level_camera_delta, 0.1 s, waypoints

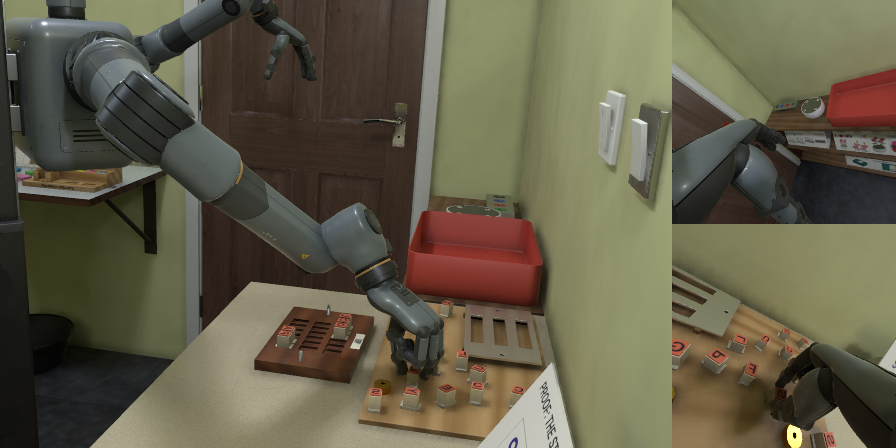R 137 470 936, 1 100 -1, 83 -1 -56, 7, tips 17 31 124, 25 64 125, 6 43 75, -13 40 66. L -105 92 1685, 0 100 0, -83 0 -55, 96, tips 17 13 122, 29 -106 123, 6 -107 125, -18 -107 121. Camera 506, 1 26 97, 100 -5 0

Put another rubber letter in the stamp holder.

R500499499500500501493t500505500i499493500m500500500r500500500 L500500500
